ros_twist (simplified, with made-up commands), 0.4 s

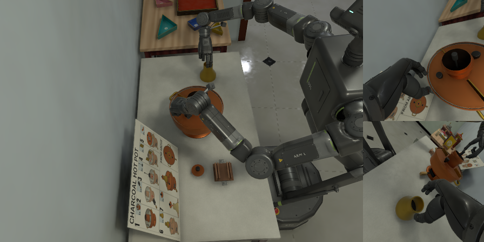R 431 -490 848, 0 0 -100, -1 100 0, 66, tips 15 6 124, 24 87 125, 6 88 125, -10 40 66, -22 39 60. L 576 -54 958, -5 -8 -100, -75 66 -2, 33, tips 15 -23 125, 23 -70 125, 6 -70 125, -10 -41 65, -22 -40 58. Base. Camera 547 658 1932, 3 -57 -82, -100 3 -6

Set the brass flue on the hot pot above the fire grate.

right_twist: {linear: {x: -0.002, y: -0.002, z: -0.002}, angular: {x: 0.00, y: 0.00, z: 0.00}}
right_gripper: {position: 0.066}
right_thumb: {thumb_x: 0.000, thumb_y: 0.000, thumb_z: 0.000}
right_index: {index_x: 0.000, index_y: 0.000, index_z: 0.000}
right_middle: {middle_x: 0.000, middle_y: 0.000, middle_z: 0.000}
right_ring: {ring_x: 0.000, ring_y: 0.000, ring_z: 0.000}
right_little: {little_x: 0.000, little_y: 0.000, little_z: 0.000}
left_twist: {linear: {x: -0.066, y: 0.218, z: 0.066}, angular: {x: 0.00, y: 0.00, z: 0.00}}
left_gripper: {position: 0.033}
left_thumb: {thumb_x: 0.000, thumb_y: 0.000, thumb_z: 0.000}
left_index: {index_x: 0.000, index_y: 0.000, index_z: 0.000}
left_middle: {middle_x: 0.000, middle_y: 0.000, middle_z: 0.000}
left_ring: {ring_x: 0.000, ring_y: 0.000, ring_z: 0.004}
left_little: {little_x: 0.001, little_y: 0.001, little_z: 0.002}
cmd_vel: {linear: {x: 0.000, y: 0.000}, angular: {z: 0.000}}
